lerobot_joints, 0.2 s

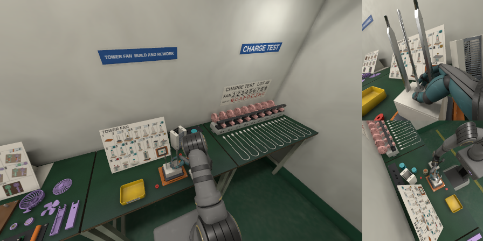R joints 5 58 -24 113 110 90 -98, 454 19 84, 1 89 -46, 98 8 17, 22, tips 12 21 105, 20 54 105, 5 57 106. Torso joints 569. Base. Camera 21 127 775, 75 -29 -60, -36 -93 0
{"j1.pos": 4.8, "j2.pos": 58.3, "j3.pos": -24.3, "j4.pos": 113.3, "j5.pos": 110.0, "j6.pos": 90.3, "j7.pos": -98.3, "grip.pos": 27, "thumb_x.pos": 12.2, "thumb_y.pos": 21.3, "thumb_z.pos": 104.8, "index_x.pos": 20.3, "index_y.pos": 54.2, "index_z.pos": 104.8, "middle_x.pos": 5.1, "middle_y.pos": 57.0, "middle_z.pos": 106.0, "t1.pos": 568.9, "forward.pos": 0.0, "left.pos": 0.0, "turn_left.pos": 0.0}

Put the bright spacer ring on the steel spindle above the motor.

{"j1.pos": 4.8, "j2.pos": 58.3, "j3.pos": -24.3, "j4.pos": 113.3, "j5.pos": 110.0, "j6.pos": 90.3, "j7.pos": -98.4, "grip.pos": 37, "thumb_x.pos": 12.2, "thumb_y.pos": 16.3, "thumb_z.pos": 104.3, "index_x.pos": 20.3, "index_y.pos": 60.2, "index_z.pos": 104.8, "middle_x.pos": 5.1, "middle_y.pos": 62.0, "middle_z.pos": 105.5, "t1.pos": 568.9, "forward.pos": 0.1, "left.pos": 0.1, "turn_left.pos": 0.0}
